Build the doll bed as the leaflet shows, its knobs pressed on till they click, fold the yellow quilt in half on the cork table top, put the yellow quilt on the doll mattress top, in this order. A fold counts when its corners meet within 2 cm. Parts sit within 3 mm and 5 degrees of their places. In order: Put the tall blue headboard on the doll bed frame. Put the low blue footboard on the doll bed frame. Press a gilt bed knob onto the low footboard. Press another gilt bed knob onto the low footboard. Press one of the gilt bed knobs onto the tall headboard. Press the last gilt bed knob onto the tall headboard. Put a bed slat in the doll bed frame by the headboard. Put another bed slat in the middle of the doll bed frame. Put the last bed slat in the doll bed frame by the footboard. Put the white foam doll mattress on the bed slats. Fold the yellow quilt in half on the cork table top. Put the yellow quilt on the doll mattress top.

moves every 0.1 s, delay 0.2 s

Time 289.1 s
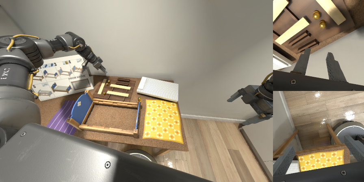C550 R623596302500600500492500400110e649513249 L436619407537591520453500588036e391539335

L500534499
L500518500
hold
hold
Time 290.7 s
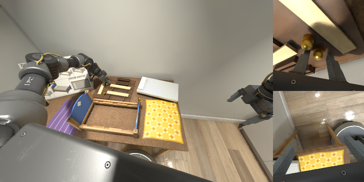C550 R623596302500600500492500400110e649513249 L436648407538591520453500588036e397557338

hold
hold
hold
hold
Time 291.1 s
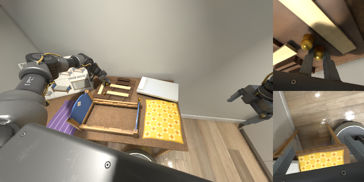C550 R623596302500600500492500400110e649513249 L436648407538591520453500588020e397557338

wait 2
L500483500
L500465500
L500450500
L501445499
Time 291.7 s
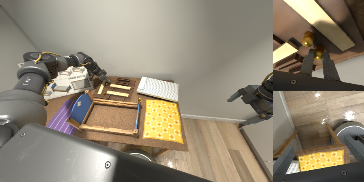C550 R623596302500600500492500400110e649513249 L436646407538591520453500588020e396555337

L500442499
L501442499e497464496
L502442496500502501500e499464496
L505445491500506502500
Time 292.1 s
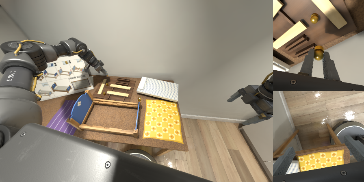C550 R623596302500600500492500400110e649513249 L436621407538590520453500588020e392543335

L509457484500512504500
L512470477501517505500
L514484473501519506500
L514492473501519506500
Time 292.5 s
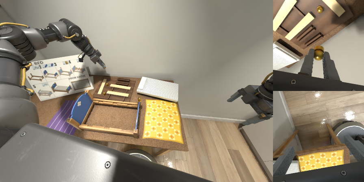C550 R623596302500600500492500400110e649513250 L439601403536592517464497593020e391530333

L515498473501519506500
L515500473501520506500
L514500473501520506500
L514500474501519505500
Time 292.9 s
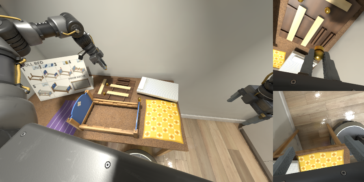C550 R623596302500600500492500400110e649513249 L445598391532594510491493599020e391525332

L514500474502519505500e505490500
L514500474502519506500
L514500473501519506500
L514500473501519506500
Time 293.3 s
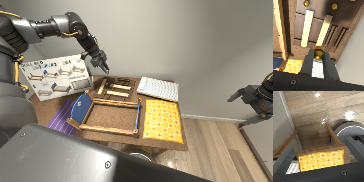C550 R623596302500600500492500400110e649513249 L450598381526597504519491598020e392522332

L514501474501520505500
L514500474501520505500
L513500474500519505500
L514500474500519505500
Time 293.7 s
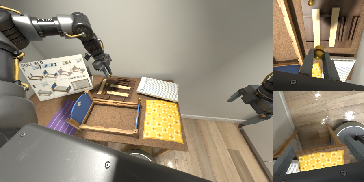C550 R623597302500600500492500400110e649513249 L456598370518598500546491588020e395518332

L515500473499520505500e516489504
L514500473499519504500e516489503
L514500473499519504500
L514500473499520504500
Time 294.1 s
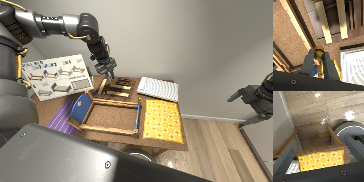C550 R623596302500600500492500400110e649513249 L462598359510599496569496572020e400515334

L514499474498520503500
L514500474498519503500
L514500473498520503500
L514500473497520503500
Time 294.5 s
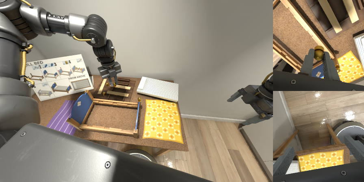C550 R623596302500600500492500400110e649513249 L468598348504600493587500550020e408511336

L514499473497520502500
L514500474497519502500
L513500473496519502500e523493503
L514500473495519502500e523493503
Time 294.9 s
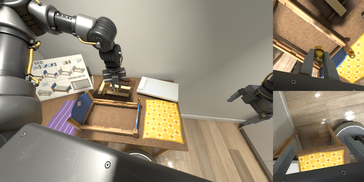C550 R623596302500600500492500400110e649513249 L473598337497599489597505523020e416509337

L514499474496519501500e524494502
L514500473495520501500e526496502
L514499474495520501500
L514500474494519501500
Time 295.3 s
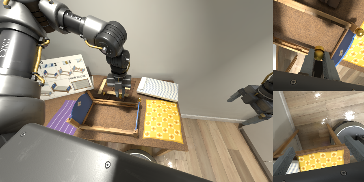C550 R623597302500600500492500400110e649513249 L479598327492599486600508499020e426506338

L514499474494519502500
L514500474494519502500
L513499474494519501500
L513499474494519501500
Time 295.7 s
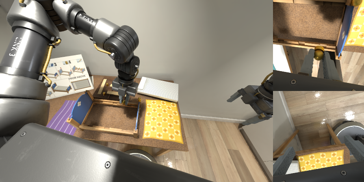C550 R623597302500600500492500400110e649513249 L484598316485597481595509470020e438505339

L513500474494519502500
L513500474494518502500
L514501474494519502500
L514502474494519501500e535500491
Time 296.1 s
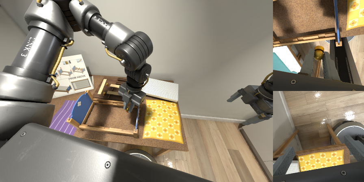C550 R623597302500600500492500400110e649513249 L491598304476595478581507442020e451505338

L513507474494519501500e537503490
L513514476494518501500
L511529479495516501500
L509542484496513501500
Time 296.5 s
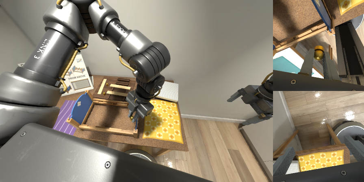C550 R623597302500600500492500400110e649513249 L495599295469592478565504424020e466505335

L505542491
L502534497499502500500
L499519500
L499507500
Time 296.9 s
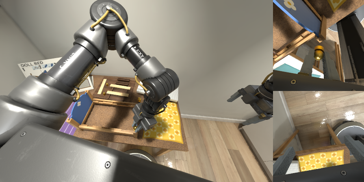C550 R623597302500600500492500400110e648513249 L499615288463590479550500413020e480518334

hold
hold
hold
L500503501
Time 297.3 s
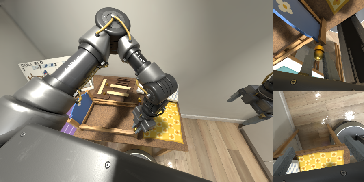C550 R623596302500600500492500400110e649513249 L499618288463591479550500413020e482522335

L500507501
L500508501
L500506500
hold
